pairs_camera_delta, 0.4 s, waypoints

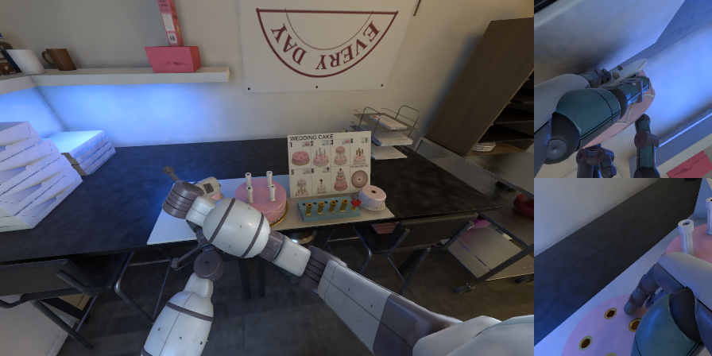R -276 54 736, -56 24 80, 73 -32 60, 51, tips 22 9 153, 21 105 155, 9 55 93. L -269 76 683, -20 -98 2, 19 -6 -98, 59, tips 89 -108 107, 47 -180 116, 8 -195 120. Base. Head -18 37. Camera 1474, 0 -79 -61

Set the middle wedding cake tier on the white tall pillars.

R: position x=+1 y=+1 z=-1 rotation rx=+1.3 ry=+0.2 rz=-0.3 grip=-4 thumb thumb_x=-4 thumb_y=+4 thumb_z=-1 index index_x=+0 index_y=+0 index_z=+0 middle middle_x=+0 middle_y=+0 middle_z=+0 | L: position x=+0 y=-5 z=-6 rotation rx=+2.1 ry=-0.3 rz=+0.5 grip=-15 thumb thumb_x=+0 thumb_y=+1 thumb_z=+0 index index_x=+0 index_y=+6 index_z=+8 middle middle_x=+0 middle_y=+2 middle_z=+1 | base forward=+0 left=+0 turn_left=+0.0 | head pan=+0.9 tilt=+0.0
